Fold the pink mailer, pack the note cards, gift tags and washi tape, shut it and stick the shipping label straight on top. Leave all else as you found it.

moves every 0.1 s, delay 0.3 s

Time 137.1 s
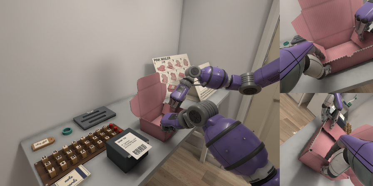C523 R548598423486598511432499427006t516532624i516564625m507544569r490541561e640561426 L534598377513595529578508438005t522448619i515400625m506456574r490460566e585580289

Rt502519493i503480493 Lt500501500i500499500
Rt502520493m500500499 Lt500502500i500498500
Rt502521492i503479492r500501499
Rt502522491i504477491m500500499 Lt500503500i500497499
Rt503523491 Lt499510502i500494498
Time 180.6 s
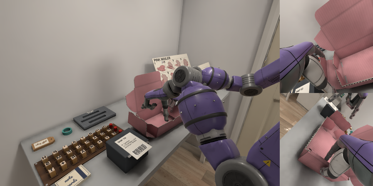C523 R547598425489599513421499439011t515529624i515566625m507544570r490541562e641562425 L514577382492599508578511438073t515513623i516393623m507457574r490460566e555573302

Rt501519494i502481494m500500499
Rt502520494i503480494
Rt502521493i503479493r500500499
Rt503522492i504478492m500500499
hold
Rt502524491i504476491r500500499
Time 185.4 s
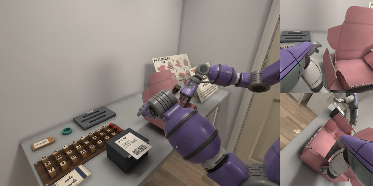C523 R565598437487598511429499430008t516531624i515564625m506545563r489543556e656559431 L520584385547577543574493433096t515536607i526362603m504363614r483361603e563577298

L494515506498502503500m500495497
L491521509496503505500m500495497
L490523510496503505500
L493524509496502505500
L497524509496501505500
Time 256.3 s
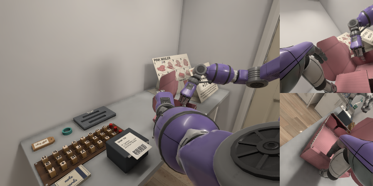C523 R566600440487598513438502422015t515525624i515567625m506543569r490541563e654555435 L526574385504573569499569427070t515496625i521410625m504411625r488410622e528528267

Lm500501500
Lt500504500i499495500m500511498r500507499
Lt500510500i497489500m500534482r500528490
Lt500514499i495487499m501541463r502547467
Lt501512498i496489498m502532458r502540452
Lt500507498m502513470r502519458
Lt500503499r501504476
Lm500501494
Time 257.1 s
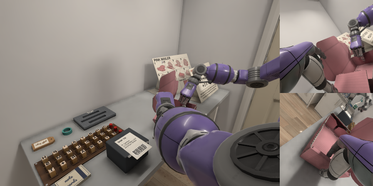C523 R566600440487598512438502422015t515525624i515567625m506543569r490541563e654555435 L526574385504573569499569427069t515509624i516396624m505453591r489456591e528528267

Lm500500496r500501496
hold
Lr500500499
hold
hold
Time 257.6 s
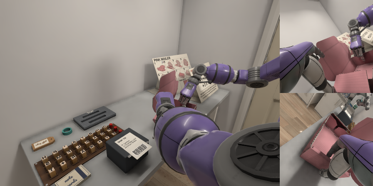C523 R566600440487598512438502422015t515525624i515567625m506543569r490541563e654555435 L526574385504573568499569427072t515512623i516394624m506456575r490460566e528528267

L499501501500500501500
L497502504500499502500
Rm501500502 L496503506499498503500
L496504508498497504500
L496506509497496505500
L496508509497497505500
L497509508496498506500
L499511507495499506500e509521505
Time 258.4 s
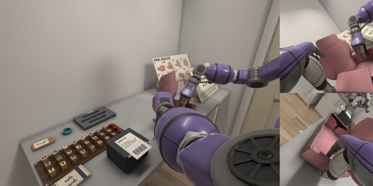C523 R566600440487598513438502422015t515525624i515567625m507543569r490541563e654555435 L524575388498574567498567426072t515512623i516394624m506456575r490460566e529534268

Rm499501502 L503512505495501504500e513525504
L508513503494504504500e516528504
L510511501496506504500e518527503
L511508499498507503500e519524501
L513505497500508503500e520522500
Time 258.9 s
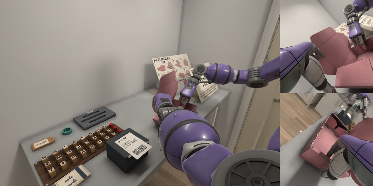C523 R566600440487598512438502422015t515525624i515567625m507543569r490541563e654555435 L524581391490579561492561421072t515512623i516394624m506456575r490460566e535545271

L513502495502509503500e520520499
L512500494505509502500e520517499
Rm499500502 L510498494506508502500e519515498
L507496494506506503500
L506495495506505503500
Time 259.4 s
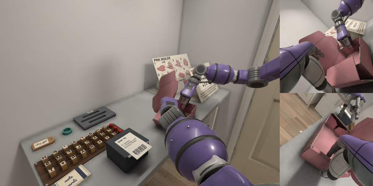C523 R566600440487598512438502422015t515525624i515567625m506544569r490541563e654555435 L531584389495578562477560423072t515512623i516394624m506456575r490460566e545557270

L504495496506504502500
Rm500500502 L502498497504502501500
L501499498
hold
hold
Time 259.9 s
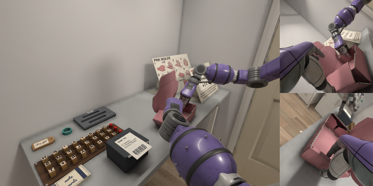C523 R566600440487598512438502422015t515525624i516567625m506543569r490541563e654555435 L534581387499571571468567433072t515512623i516394624m506456575r490460566e552561269

Rm501500502
hold
hold
hold
hold
hold
hold
Rm499500502
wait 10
R500503500m500500502 L499502502t500495501i499505501
R500504500 L498505503t500488502i499512502
R500505501 L498506503t500483501i500517501
R500506501501500499500 L498506502t500486501i500514501
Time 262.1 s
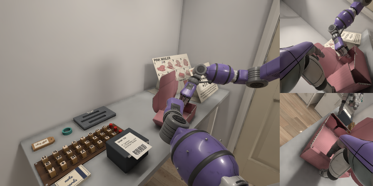C523 R566600440487598513438502422015t515525624i515567625m506543569r490541563e654555435 L534581386499570571468567433071t515511623i515395624m506456575r490460566e553562269

R500507501 L498505502t500489500i500512500
R500508501m500500504 L497505503t500489500i500512500
R500508502 L497506503t500487500i500511500
R500509502 L497506503500501500500t500495500i500503500
R500509502500500498500m500500506 L497505504t501482497i501515497m500500497r500499498
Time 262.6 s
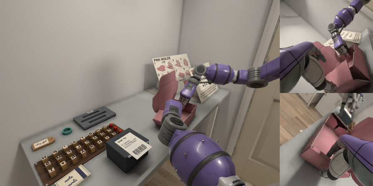C523 R566601440487598514438503422014t515525624i515567625m506543567r490541563e654555435 L533584388499570571468567433039t515491625i515418626m506456575r490460566e553563272

L497505504t500500499i500503500m500500499r500499500
R501508502m500500507 L497505503t500501500i500501500r500500501
Rm500500508 L497506503t500505501m500500502
L498506503
Rm500501509 L498505503
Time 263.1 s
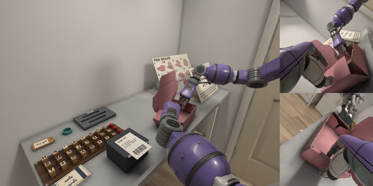C523 R565601440488598514438503422014t515525624i515567625m506543566r490541563e654555435 L532587389499570571467567434025t515481624i515427625m506456573r490460566e554565274

L497505503t500499500
Rm500501509 L497505504
Rm499501510 L498503503
hold
Rm499502510
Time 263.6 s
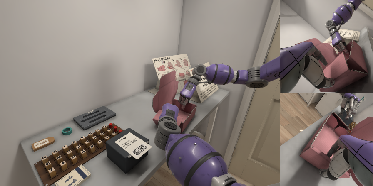C523 R565601440488598514438503422014t515525624i515567625m507543567r490541563e654555435 L531590390499570571467567434025t515481624i515426625m506456574r490460566e555567277

hold
Rm500502510
hold
L498501502
hold
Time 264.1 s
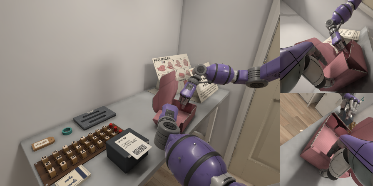C523 R566601440487598514438503422014t515525624i515567625m506543568r490541563e654555435 L531590390499570571467567434025t515481624i515426625m506456574r490460566e555567277

Rm499502510
L499501502
hold
hold
Lt500500501
L498504500502500499500
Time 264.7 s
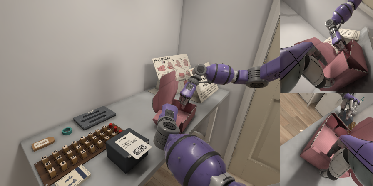C523 R566601440487598514438503422014t515525624i515567625m506543569r490541563e654555435 L531590391499570571467567434025t515481624i515426625m506456574r490460566e554567277

L497510499507501499500
L499510502507502499500
L502504508502503500500t500500499
L504499512497505501500
L505497513493508502500
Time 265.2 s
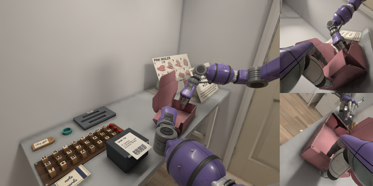C523 R566601440487598514438503422014t515525624i515567625m506543569r490541563e654555435 L531593391502565576467572439025t515481625i515426625m506456575r490460566e559570280

L505497512490509502500
L505498511489510502500
L505499510489510502500t500499500
L505500509488509501500
Rm500502509 L504501509488508501500e478486513
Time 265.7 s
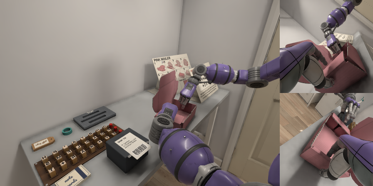C523 R566601440487598514438503422014t515525624i515567625m506543569r490541563e654555435 L534592396509574566456563436026t515481624i515426625m506456575r490460566e549566285

L504502509488506502500
L503503508488503504500t501498500
L502503506488500506500
L501503505488498507500
L501504505488498507500
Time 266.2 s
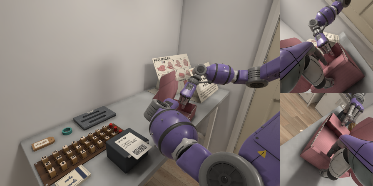C523 R566601440487598514438503422014t515525624i515567625m507543569r490541563e654555435 L537593400511589545444542429025t515481624i515426625m506456575r490460566e538560293

L502505505488498507500
L501505505488497507500
L501506504488497508500
L500506504488498508500
L500505504490498505500
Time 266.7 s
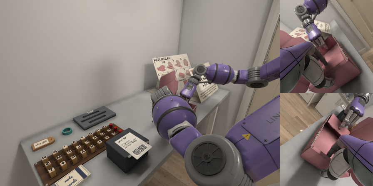C523 R566601440487598514438503422014t515525624i515567625m507543569r490541563e654555435 L538595401497597526443520420025t515481624i515426625m506456575r490460566e533555298

L500502503495499502500t501499501
L499501501499500501500
hold
hold
Rm499501509
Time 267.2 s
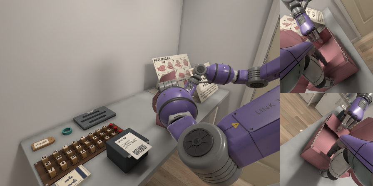C523 R566601440487598514438503422014t515525624i515567625m507543569r490541563e654555435 L538597401488598513444504417025t516481625i515425625m506456575r490460566e532554304

Lt500482496i501514498m500500498r500500498
L498502500499500499500t502467490i503529492m500500497r500500497
L498502500498500499500t504456482i506538484m500500497
L498502501499500499500i505527487m500500497r500500497
Rm500499498 L498501500499500499500t504470486i505526487m500500497r500500497
Rm501499496 L499501498498500499500m500500497
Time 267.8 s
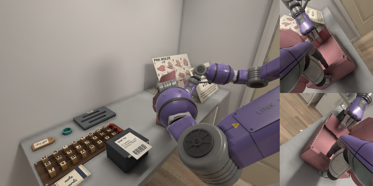C523 R566603440489598514438504422016t515524624i516567625m506543577r490541563e654555435 L537597401488599511444503417000t516463621i516443622m506456571r490460564e532554304

Rm501499496 L499501498498500499500t504471486i505527486m500500497r500500497
Rt501502500 L499502499t504469484i505530484m500500497
Rt501502500m500500498 L498502499499500499500i506531484m500500497r500499497
L498502498498500499500
Rt500502500m500500498 L498502498498500499500i506531482m500500497r500499498
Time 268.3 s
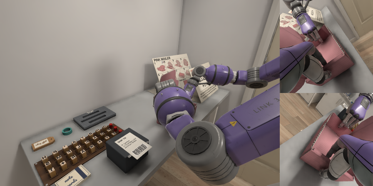C523 R566603440489598514438504422015t515525624i516566625m507542573r490541563e654555434 L536598400490599509444502417000t516461622i517442623m506456567r490460560e531554304

Rm500500497 L498503498498500499500
L498503498t505469484i507532482m500499498r500499498
Rm499500497 L498504498
Rr500500501 L498506498
hold
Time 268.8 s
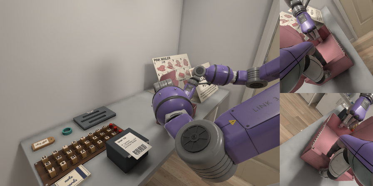C523 R566603440489598514438504422014t516526624i516566625m507544571r490541563e653555434 L536598400492599507444501417000t515460622i516442624m507456563r490458556e531553305

L498507497
L498509497
Rt499500500
hold
Rm501499499
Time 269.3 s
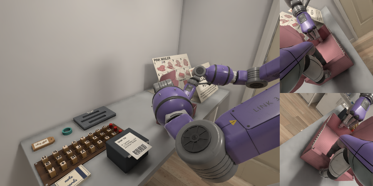C523 R566603440489598514438504422014t515526624i516566625m506544570r490541563e653555434 L536598400492599508444502417000t515460622i516441624m507455563r490458556e531553305

Rt500500499
Rm501499500
Lt506471484i507531482r500499500
Rm500499500
Rt500500501 L499511498498499500500t505477489i505526487
L499515499t504482493i504521491
L499519500497500501500t502483493i503517493
L500522501t501486495i502514495
L500523502497500501500t501487495i502511496
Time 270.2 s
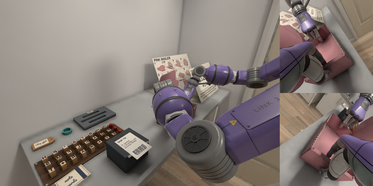C523 R566603440489598514438504422015t515525624i515566625m507543570r490541564e653555434 L535598400492599507445502417000t516460622i516442623m507455563r490457556e531554305

L500521502497500501500t502488496i502510497
Rm499499500 L500521501t502487496i501507498m500500502
Lt502487496i501505499
Li500504499
Lt501486496i500503499
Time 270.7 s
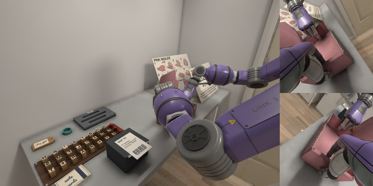C523 R566603440489598514438504422015t515525625i515566625m506543570r490541564e653555434 L536602401489599505444498417000t515466624i517446622m507455559r490457556e532555308

hold
Lt501487496
hold
Rt501497499i500504500m501500502 Lt501493498i500501500m500500502
Rt500497500m501500503r500500501 Lt500499500i500500501m500500501
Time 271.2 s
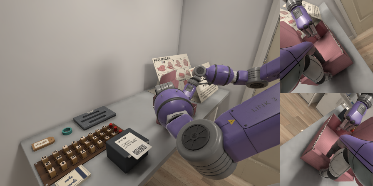C523 R566603440489598514438504422015t515525625i516566625m506543570r490541564e653555434 L536602401489599505444498417001t515466624i517447622m507455558r490457556e532555308

Rt500497500i499505501m501500504r500500502 Lt500501500i500499500
Rm500500504 Lt500501500i500498500
R499501501m500500504r500500502 Li500497500m500500502
Rm499500504 Lt500501499i499496500m500500502
Rr500499502 Lt501505500i499491502m500501507r500502504
